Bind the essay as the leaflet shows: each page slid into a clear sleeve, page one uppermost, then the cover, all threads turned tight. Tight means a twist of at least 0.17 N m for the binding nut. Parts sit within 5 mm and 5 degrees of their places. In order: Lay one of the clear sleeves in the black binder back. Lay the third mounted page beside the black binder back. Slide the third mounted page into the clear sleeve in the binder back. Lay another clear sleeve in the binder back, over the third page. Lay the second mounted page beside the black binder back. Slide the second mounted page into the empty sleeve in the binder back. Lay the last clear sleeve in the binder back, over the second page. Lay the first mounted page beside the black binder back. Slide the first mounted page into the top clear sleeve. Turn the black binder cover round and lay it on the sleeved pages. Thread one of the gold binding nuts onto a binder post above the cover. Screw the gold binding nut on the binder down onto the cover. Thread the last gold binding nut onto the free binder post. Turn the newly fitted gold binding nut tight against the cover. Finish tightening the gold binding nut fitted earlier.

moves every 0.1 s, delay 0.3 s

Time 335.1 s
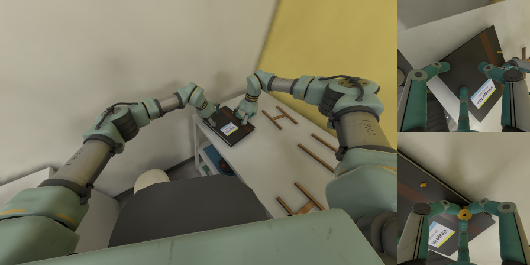C551 R564628379500600500564500423017t500484631i517507631m486508631e600549321 L521622380542585533566447553063t500540646i534481647m465480647e442567316 E492551

R498497500501578500500t501509494i483493488
R497497500501578500500
R497497501501577500500
R497497501500577500500 Lm499494500
R497497501500577500500
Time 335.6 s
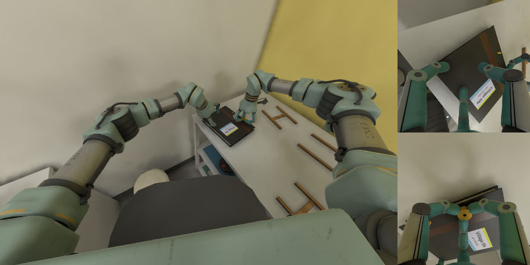C551 R564628379500600500461500408017t500484631i516508631m486508631e600552321 L521622380542585533566447553063t500540646i534480647m466480647e442567316 E492551

R497497501500577500500
R497497502500577500500e495507501 Lm499495501
R497497502501577500500
R497497502501577500500
R498496501501577500500 Li500495501m498495501
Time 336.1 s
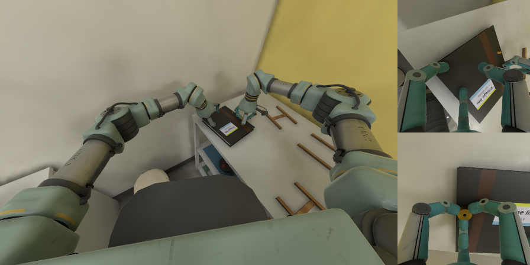C551 R564628380500600500400500491017t500484631i516508631m486508631e600556321 L521622380541585533566447553064t500540646i535479646m466479646e442567316 E492551

R498496501500565500500t501509494i482492488
R498496501500542500500
hold
hold
Ri484492488m512495492 Li500496501m497494501
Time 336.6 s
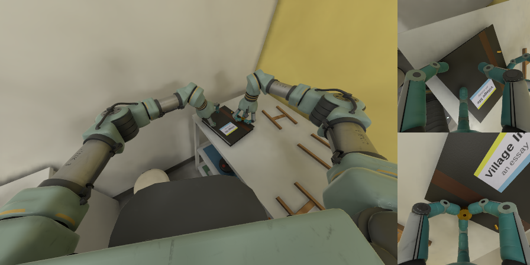C551 R564629380500600500444500583017t500484631i516508631m485507631e600559320 L521622381541585533567447553064t500540646i535479646m466480646e442567316 E492551

hold
Rt501507495i488494492m509496494
Rt500502499i495498498m503499499
Rt500499500i501500500m500501500 Lm497494502
R499497499t500498500i502501500m499501500
Rt500497499i502502499m498502499
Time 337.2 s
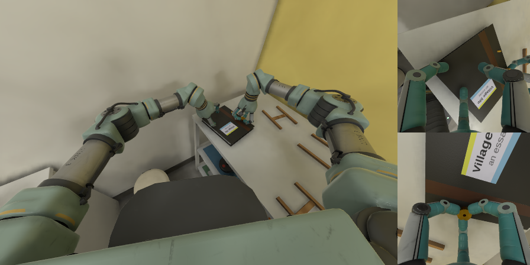C551 R564628380500600500459500591017t500484631i515508631m485507632e600560320 L521622381541585534567447553063t500540646i535479646m466480646e442567316 E492551

Rt500497499i503502499m497502499 Lm496494501
Rt500493500i505503500m495504499 Li500496501
Rt500494501i504503501m496504500 Lm496493501
Rm497503501 Li500497501m496493501
hold
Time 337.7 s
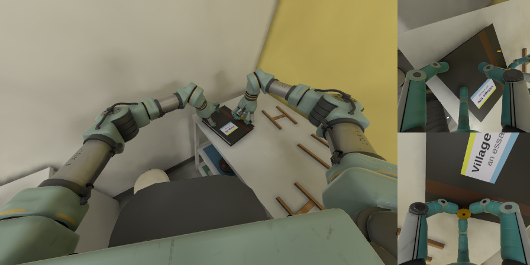C551 R564628381500600500458500591025t500480631i518510631m481509632e600560320 L521622381541585533567447553063t500540646i535480646m466481647e442567316 E492551

hold
Lm495493501
R499498499500496500500
R499498499500476500500 Lm495492501
R499497499500452500500
R499498498500434500500
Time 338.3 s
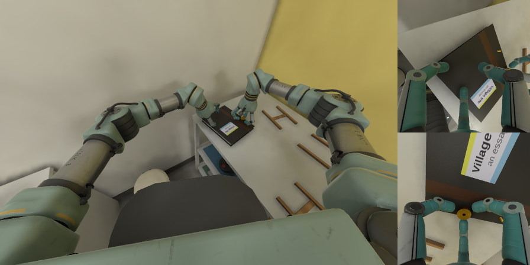C551 R564628381500600500458500591035t500474632i522513632m477513632e600560320 L521622381541585533566447553063t500540646i535480646m466481647e442567316 E492551

R499498498500425500500
R499499498500423500500
R499498498500422500500
R499498498500422500500
R500498498500422500500 Lm494492501
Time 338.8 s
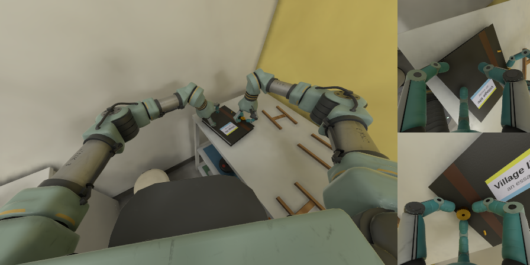C551 R564628380500600500408500540035t500474632i522513632m477513632e600557321 L521622381541585533566447553063t500540646i534480647m466481647e442567316 E492551

R500499498500422499500 Lm494491501
R500499498500422499500
R500499498500422500500
R500499499499422500500
R501498499499422500500
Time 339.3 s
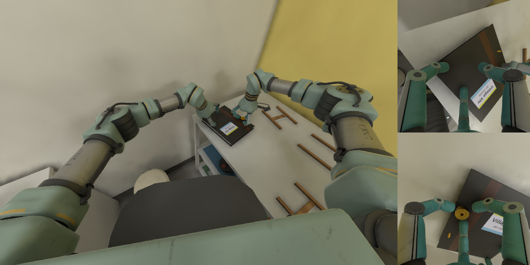C551 R564628380500600500422500437035t500474632i522513632m477513632e600553321 L521622381541585533566447553063t500540646i534480647m466481647e442567316 E492551

R501498499500422500500
R501498499500422500500
R500499499500422500500 Li501497502
R500499500500422500500
R500499500500422500500
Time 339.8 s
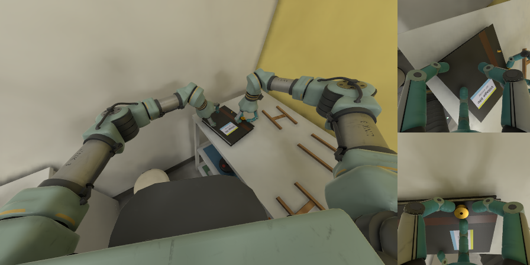C551 R564628380500600500520500402035t500474632i522513632m477513632e600550322 L521622381541585533566447553063t500540646i534480647m466481647e442567316 E492551

R500498501500422500500 Lm494491501
R500498500500422500500 Li502496501
R499499500500422500500 Li502496500
R499499500500422500500
R499499500500422500500
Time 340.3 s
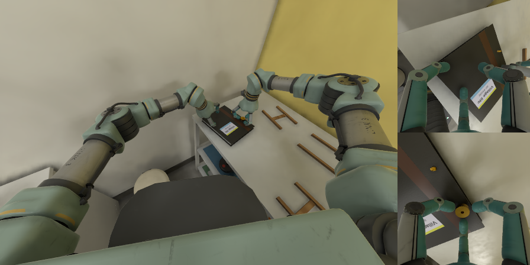C551 R565628380500600500596500473035t500474632i522513632m477513632e599547322 L521622381541585534566447553063t500540646i534481647m465480647e442567316 E492551

R499498501500422500500 Li502496500m494491501
R499499500499422500500
R498498500500426499500
R499499499500447499500 Li502496501
R499498499500470500500
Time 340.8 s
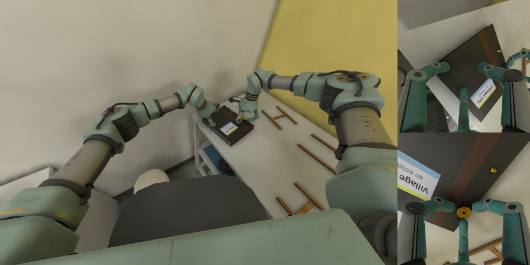C551 R565628381500600500568500573035t500474632i522513632m477513632e598545322 L521622381541585533566447553063t500540646i534480647m466480646e442567316 E492551

hold
hold
hold
Lm493491502
R498500500t500506500i493496500m507496500
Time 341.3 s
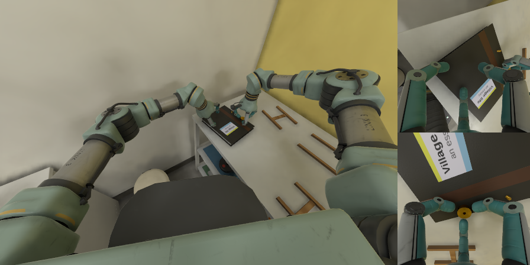C551 R564628381500600500517500599035t500474632i522513632m477513632e597544323 L521622381541585533566447553063t500540646i535480647m466480646e442567316 E492551

R498501501i492495500m509495500
R497501502i496498500m504498500
Rt500503500i496498500m505498500 Li502495501
R499499500500513500500i501501500
R500499499501536500500t500503497i493496495m508495495
R500499499501559500500t500509493i486492489m514491488
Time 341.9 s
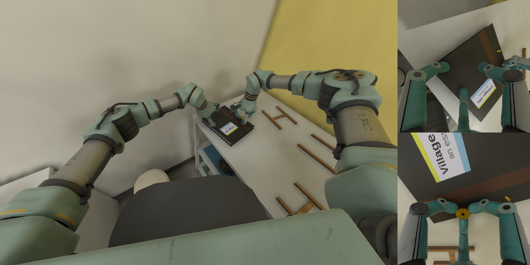C551 R564628381500600500517500599023t500479632i516509632m484509633e597544323 L521622381542585533566447553063t500540646i535480647m466480646e442567316 E492551

R500499499501572500500t500515489i480488483m520487481
R499498498500577500500i481489485
R499497498500578500500t500514491i483489486m518488484 Lm492492501
R499497498500578500500i484489487m517488485
R498497498500578500500t500513492
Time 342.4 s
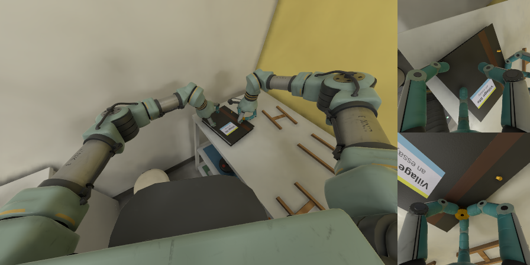C551 R564629381500600500571500570016t500481631i512508630m487508631e597545323 L521622380541585533566447553064t500540646i534480647m466480646e442567316 E492551

R498497498501578500500i485489488m516488486 Lm492492502
R498498498501578500500
R498498498500578500500t500512493i486489489m515488487 Li503496500
R497498499500578500500
R497498499500579500500t500511493i486490489m514489488
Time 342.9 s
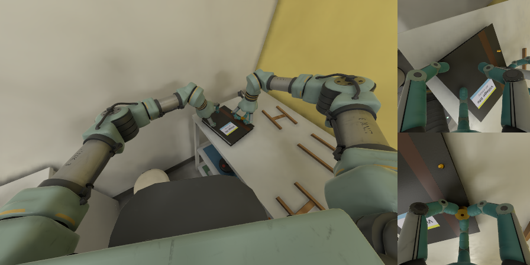C551 R564629381500600500595500469016t500481631i512508630m487508631e598548322 L521622381541585533566447553064t500540646i534480647m465480646e442567316 E492551

R497498499500579499500 Lm492492502
R497498500500579500500i487490489
R497498500500578500500
R498498500500578500500 Li502496501
R498498500500578500500
